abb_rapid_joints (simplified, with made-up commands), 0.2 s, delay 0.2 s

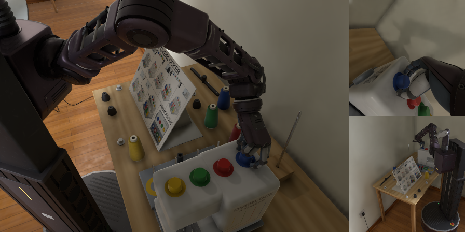R joints 23 134 -80 99 93 -65 105, 24 -626 268, -19 17 -97, -68 -73 1, 43, tips 12 11 104, 20 66 105, 4 67 105, -8 35 48, -18 35 44. Torso joints 635. Base. Camera -359 -572 769, 66 23 -72, 30 -95 -2
MoveAbsJ [23.3,133.9,-80.2,99.4,92.5,-64.9,104.6], v10, fine, tool0;
g_MoveTo 43.0;
Set_thumb [12.4,10.9,104.5];
Set_index [19.6,66.2,105.4];
Set_middle [4.5,66.9,105.5];
Set_ring [-8.0,34.9,48.5];
Set_little [-18.4,35.1,43.9];
Set_torso [635.2];
Set_base [0.0,0.0,0.0];

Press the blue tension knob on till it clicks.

MoveAbsJ [23.5,136.4,-78.9,98.1,94.2,-66.6,100.8], v80, fine, tool0;
g_MoveTo 47.3;
Set_thumb [12.7,8.8,104.4];
Set_index [19.6,69.3,105.1];
Set_middle [4.5,70.3,105.3];
Set_ring [-8.0,34.1,53.5];
Set_little [-18.4,33.8,48.3];
Set_base [-0.1,0.0,0.0];
